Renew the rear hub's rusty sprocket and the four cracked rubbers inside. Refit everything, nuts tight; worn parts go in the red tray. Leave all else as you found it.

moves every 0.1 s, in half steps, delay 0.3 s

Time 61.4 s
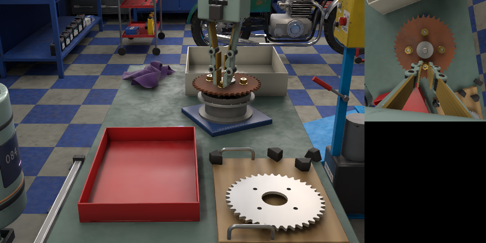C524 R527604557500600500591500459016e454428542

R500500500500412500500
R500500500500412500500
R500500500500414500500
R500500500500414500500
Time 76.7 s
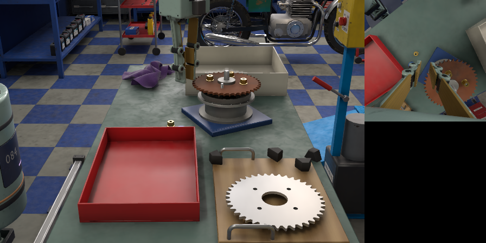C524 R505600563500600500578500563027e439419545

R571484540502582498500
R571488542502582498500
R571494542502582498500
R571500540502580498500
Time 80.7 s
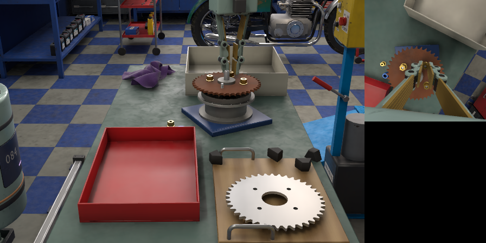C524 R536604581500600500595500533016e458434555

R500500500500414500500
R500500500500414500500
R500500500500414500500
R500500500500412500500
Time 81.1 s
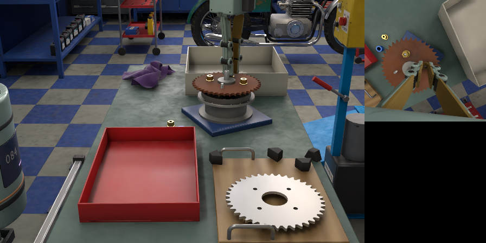C524 R536604581500600500558500582016e458434555

R500500500500414500500
R500500500500414500500
R500500498500412500500
R500500498500412500500
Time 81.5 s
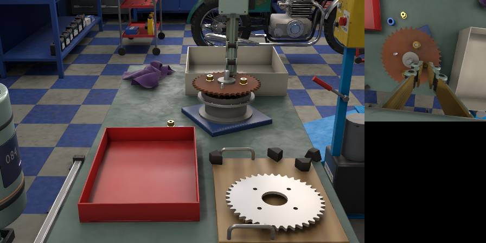C524 R536604581500600500499500600016e458434555

R500500498498414500500
R500500498498414500500
R500500498500414500500
R500500498500412500500
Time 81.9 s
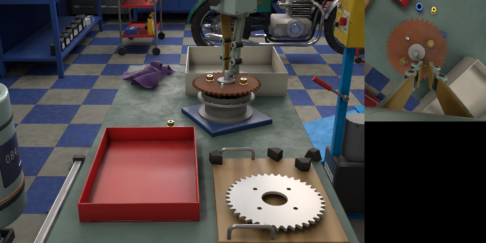C524 R536604581500600500435500576016e458434555

R500500498500412500500
R500500498498414500500
R500500498498414498500
R500500498500414498500
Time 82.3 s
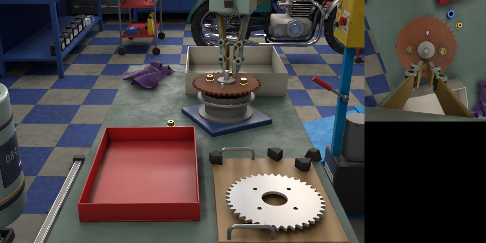C524 R536604581500600500403500524016e458434555

R500500498500414500500
R500500498500414500500
R500500498498414500500
R500500498498414500500
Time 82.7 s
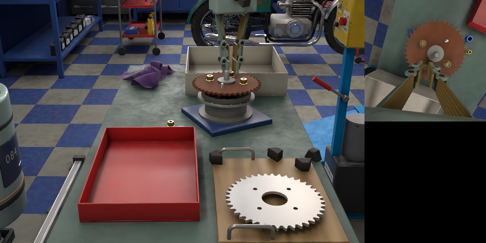C524 R536604581501600500404501471016e458434555

R500500498498412500500
R500500498500412500500
R500500500500414500500
R500500500500414500500
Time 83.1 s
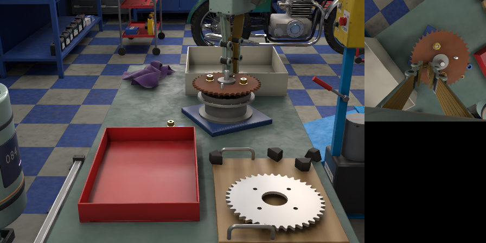C524 R535604581500600500445500416016e458434555

R500500500500416500510
R500500500500444500509
hold
hold
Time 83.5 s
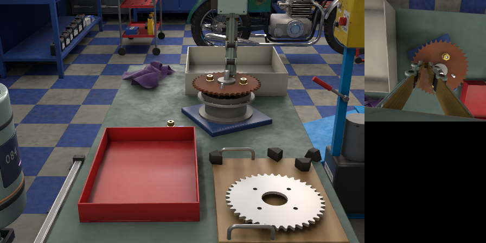C524 R535604581500600500504500400018e458434555

R502500500500504500500
R502500500500532500500
R500500500500564500500
R500500500500584500500
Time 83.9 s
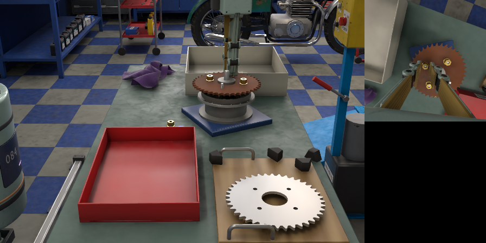C524 R536604581500600500513500401025e458434555

R500500500500586500500
R500500500500586500500
R500500500500588500500
R500500500500588500500
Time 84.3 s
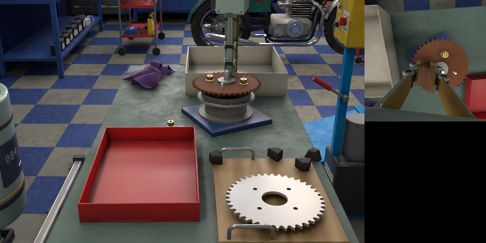C524 R536604581500600500469500405025e458434555

R500500500500586500500
R500500500500586500500
R500500500500586500500
R500500500500586500500
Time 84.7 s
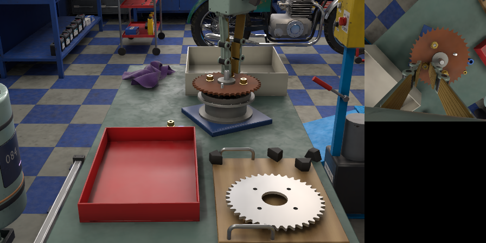C524 R536604581500600500415500447025e458434555

R500500500500586500500
R500500500500588500500
R500500500500586500500
R500500500500586500500
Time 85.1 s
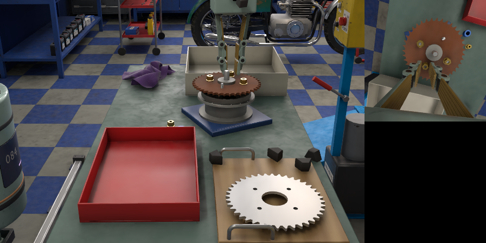C524 R536604581500600500400500498025e458434555

R500500500500586500500
R500502500500586500500
R500500500500588500500
R500500500500588500500
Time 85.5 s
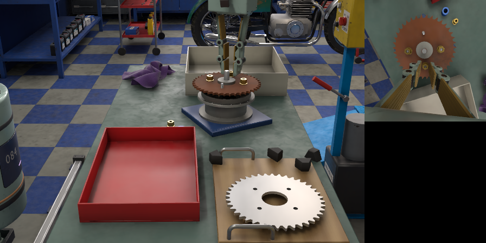C524 R536604581501600500422500563025e458434555

R500500500500586500500
R500500500500586500500
R500500500500586500500
R500500500500586500500
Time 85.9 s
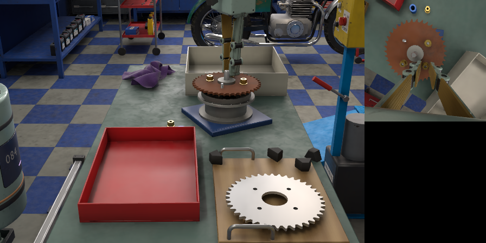C524 R536604581500600500474500596025e458434555

R500500500500586500500
R500500500500586500500
R500500500502586500500
R500502500502582500484
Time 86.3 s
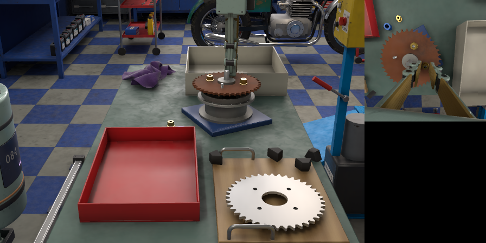C524 R536604581500600499534500594025e458434555

R500500500500556500500
hold
R500500500500504500500
R500500500500496500500
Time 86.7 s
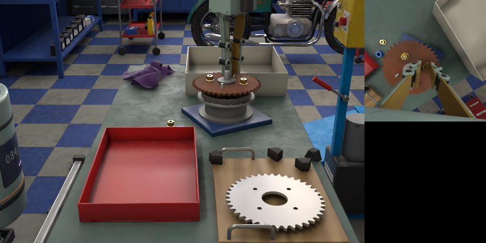C524 R536604581500600500578500563018e458434555

R500500500500468500500
R500500500500436500493
R500500500500416500500
R500500500500412500500
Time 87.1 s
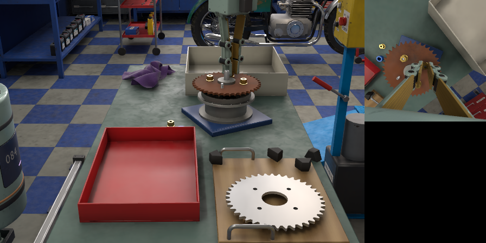C524 R536604581500600500574500567016e458434555

R500500500500414500500
R500500500500414500500
R500500500500414500500
R500500500500414500500
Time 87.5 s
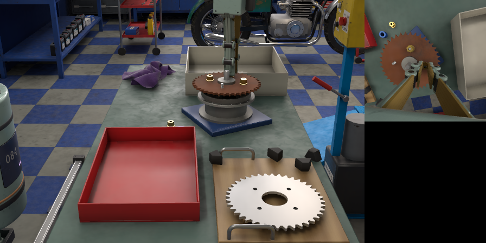C524 R536604581500600500523500597016e458434555

R500500500500414500500
R500500500500412500500
R500500500500412500500
R500500500500412500500
